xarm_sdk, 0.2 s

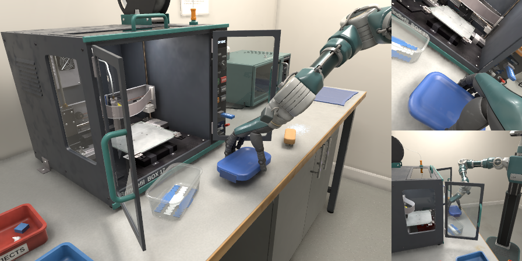R 429 -409 41, 6 4 -100, 72 -70 1, 94, tips 16 -10 124, 21 99 125, 4 99 125, -13 99 122, -28 94 107. Camera 623 263 427, -8 -92 -39, -99 10 -2
arm.set_servo_cartesian([429.2, -408.8, 40.6, 179.3, -4.0, 45.9])
arm.set_gripper_position(832)
arm.move_thumb(16.0, -9.9, 123.8)
arm.move_index(20.9, 98.8, 124.8)
arm.move_middle(3.9, 99.3, 125.4)
arm.move_ring(-12.8, 99.3, 121.6)
arm.move_little(-27.8, 93.9, 107.5)

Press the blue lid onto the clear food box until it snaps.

arm.set_servo_cartesian([448.0, -403.7, 76.0, 179.7, -6.0, 48.3])
arm.set_gripper_position(700)
arm.move_thumb(15.7, 23.6, 127.5)
arm.move_index(20.9, 80.9, 126.9)
arm.move_middle(4.0, 87.6, 125.4)
arm.move_ring(-12.7, 95.8, 121.8)
arm.move_little(-27.7, 92.5, 108.0)
